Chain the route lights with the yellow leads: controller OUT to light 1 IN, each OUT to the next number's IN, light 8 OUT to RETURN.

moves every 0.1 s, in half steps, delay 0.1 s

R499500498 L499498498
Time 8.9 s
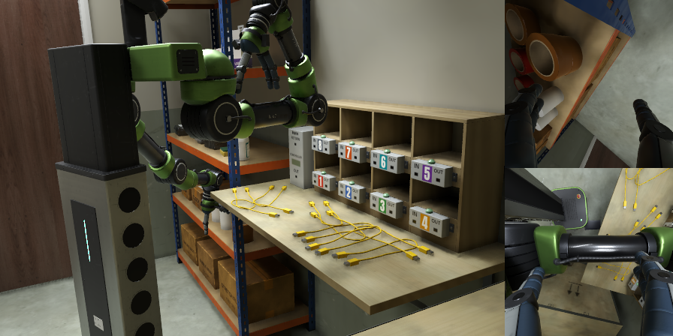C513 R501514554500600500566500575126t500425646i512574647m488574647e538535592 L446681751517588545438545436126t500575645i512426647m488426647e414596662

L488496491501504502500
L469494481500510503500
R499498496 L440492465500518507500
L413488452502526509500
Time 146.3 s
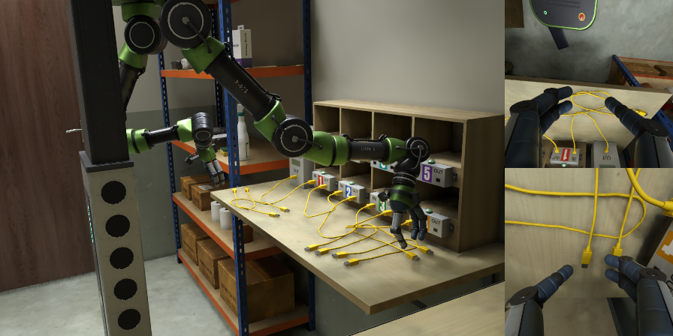C513 R600619528517598491579492561045t500468645i512531646m488531646e520545532 L460603644525596512458500591046t500532645i512468646m488469646e367556626

R498516501500500503500
R500528500t500504500i500495500
R501534502500500503500t500504500i500495500m500496500
R498536501t500504500i500495500
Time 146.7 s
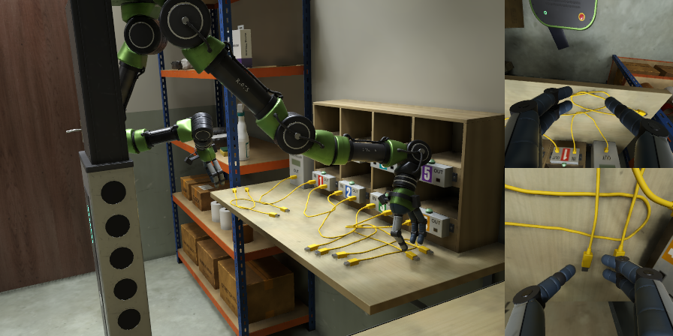C513 R600622528516598491579493561037t500472645i512526646m488527646e522543532 L460603644525596512458500591046t500532645i512468646m488469646e367555626

R498530501t500504500i500495500m500496500
R497524500t500504500i500495500m500496500
R497514500t500504500i500495500
R497508500t500504500i500495500m500497500
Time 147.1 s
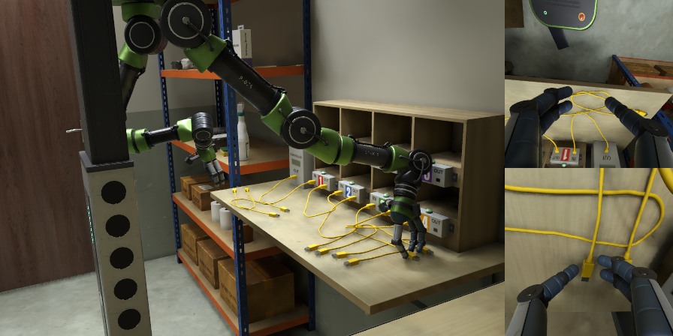C513 R600627528515599491579494561028t500477645i512521646m488523646e525540533 L460603644525596512458500591046t500532645i512468646m488469646e367555626

R497502500t500504500i500495500m500497500
Rt500504500i500495500m500497500
Rt500504500i500495500m500497500
Rt500504500i500495500m500497501
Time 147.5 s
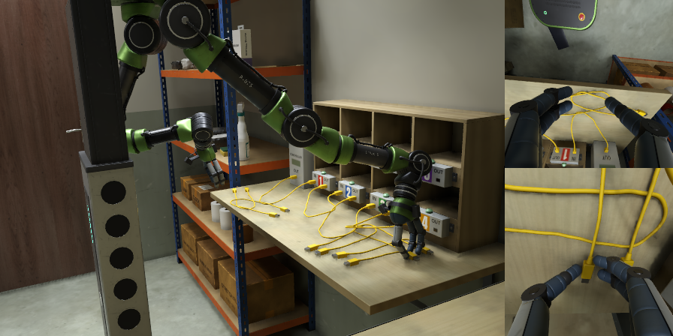C513 R600628528515599491579494561018t500482645i512514647m488519646e526539533 L459603644525596512458500591046t500532645i512468646m488469646e367555626

Rt500499500i500499500m500497501
Rm500496500
Ri500501500m500495500
Rm500495500
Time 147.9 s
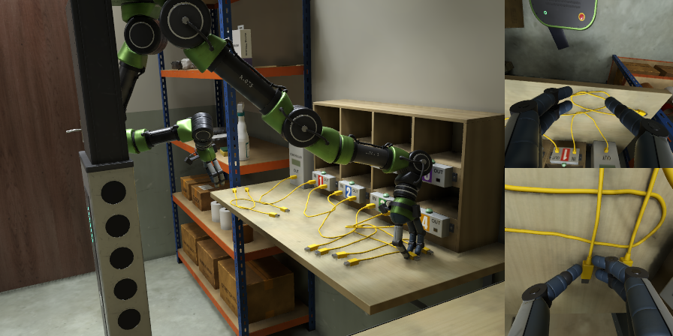C513 R600628528515599491579494561015t500482645i512513647m488515647e526539533 L460603644525596512458500591046t500532645i512468646m488469646e367556626

Rm500495500
Rm500495500
Rm500495500
Rt500504499i500496499m500496499
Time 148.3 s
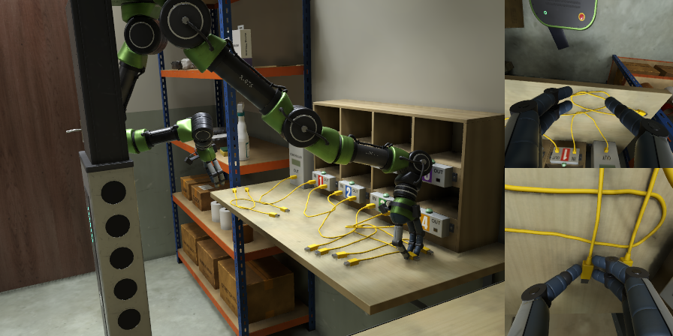C513 R600628528515599491579494561013t500481645i512513647m488511647e526539533 L460603644525596512458500591046t500532645i512468646m488469646e367555626

Rt500516494i500487495m500488494
R497490500499498496500t500526487i500479490m500481489
R497466500501496487500t500529484i500477488m500477487
R494436505500482483500
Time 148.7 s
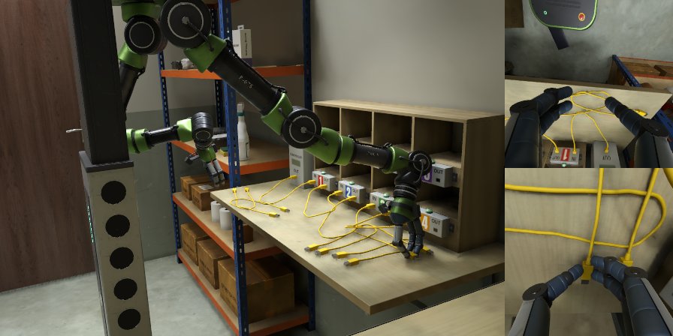C513 R600628528515598491579493561009t500484644i512511646m488509646e526540533 L460603644525596512458500591046t500532645i512468646m488469646e367555626

R488406514499462481500
R485392526496438488500t500526486i500478489
R482392536494422495500
R482400540494412505500
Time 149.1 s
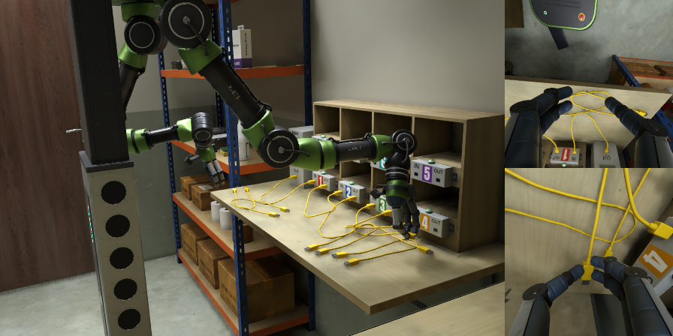C513 R599615530526596495565487575008t500485643i512510646m488510646e511552532 L460603644525596512458500591046t500532645i512468646m488469646e367555626

R484410542492406513500
R484412542493404515500
R484412542496404511500
R481412541498406504500
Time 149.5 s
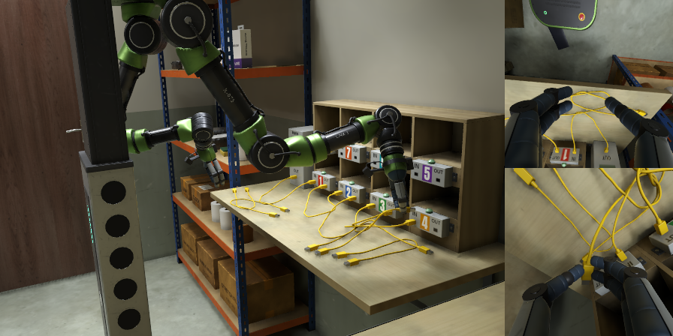C513 R596597539520598506511492599008t500485643i512510646m488510646e505555534 L460603644525596512458500591046t500532645i512468646m488469646e367556625

R482414540498404501500
R492420543499408498500
R507432547500414500500
R523454545502432499500
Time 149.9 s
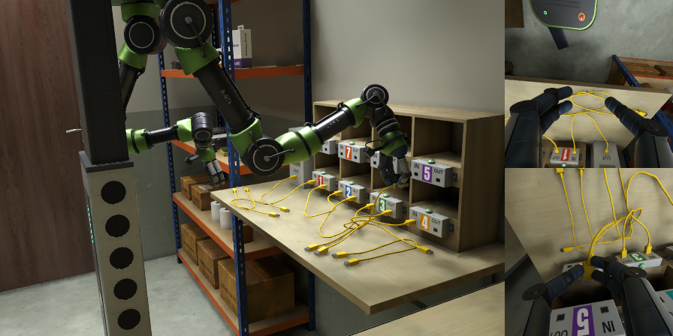C513 R594583546513598514457493590008t500485643i512510646m488510646e501557534 L459603644525596512458500591046t500532645i512468646m488469646e367555626

R538480539502456499500
R537498527
R525502514
R508500504
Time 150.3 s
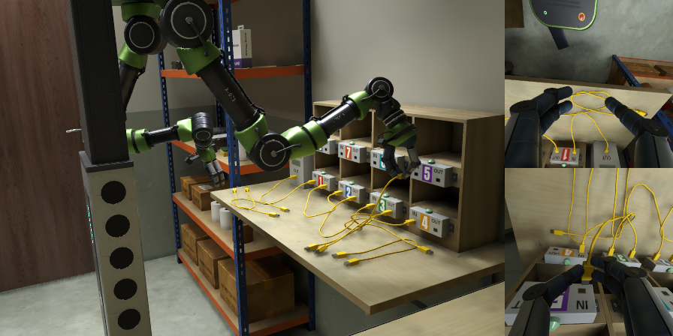C513 R600579553509598517436493576008t500485643i512510646m488510646e505555536 L460603644525596512458500591046t500532645i512468646m488469646e367556625

hold
hold
hold
hold
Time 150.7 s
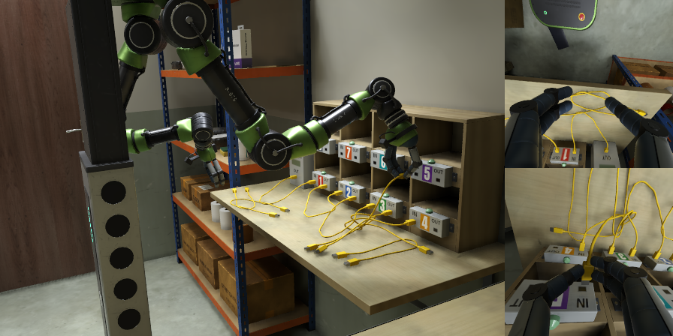C513 R601579553510598517436493576008t500485643i512510646m488510646e506554536 L460603644525596512458500591046t500532645i512468646m488469646e367555626

hold
R508500501503500508500
R515502504503500515500
R521500505503500515500
R519500506
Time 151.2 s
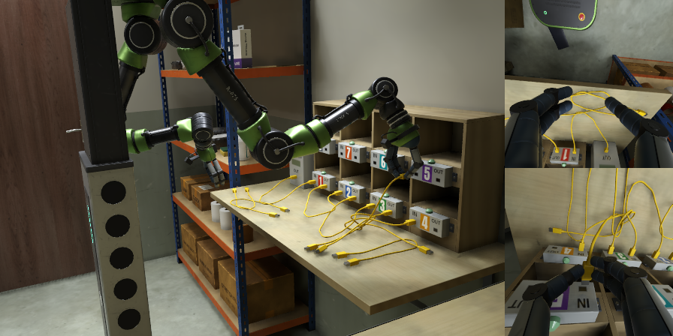C513 R602580553506598519436490576008t500485643i512510646m488510646e509553536 L460603644525596512458500591046t500532645i512468646m488469646e367556626

R515498507
R512498506
R510496507
R509496506
